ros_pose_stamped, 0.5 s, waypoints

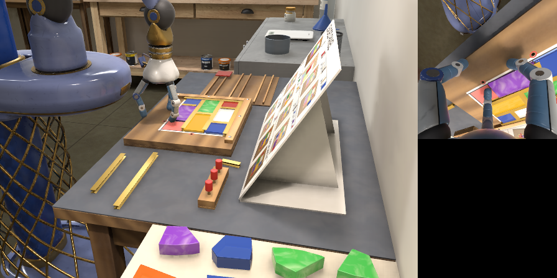R 357 -22 32, -5 -2 -100, 91 41 -5, 77, tips 0 -47 147, 41 23 146, -38 23 146. Base. Camera 739 -929 435, -24 86 -45, 97 26 -2
pose: {position: {x: 0.3572, y: -0.0218, z: 0.0320}, orientation: {x: -0.541, y: -0.841, z: 0.020, w: 0.015}}
gripper: {position: 0.0766}
thumb: {thumb_x: 0.0000, thumb_y: -0.0470, thumb_z: 0.1467}
index: {index_x: 0.0410, index_y: 0.0232, index_z: 0.1464}
middle: {middle_x: -0.0383, middle_y: 0.0234, middle_z: 0.1463}
base: {forward: 0.0000, left: 0.0000, turn_left: 0.000}

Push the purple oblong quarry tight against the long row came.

pose: {position: {x: 0.3622, y: -0.0340, z: 0.0312}, orientation: {x: -0.541, y: -0.841, z: 0.021, w: 0.015}}
gripper: {position: 0.0782}
thumb: {thumb_x: 0.0000, thumb_y: -0.0483, thumb_z: 0.1468}
index: {index_x: 0.0406, index_y: 0.0248, index_z: 0.1467}
middle: {middle_x: -0.0417, middle_y: 0.0232, middle_z: 0.1467}
base: {forward: -0.0002, left: -0.0004, turn_left: 0.000}
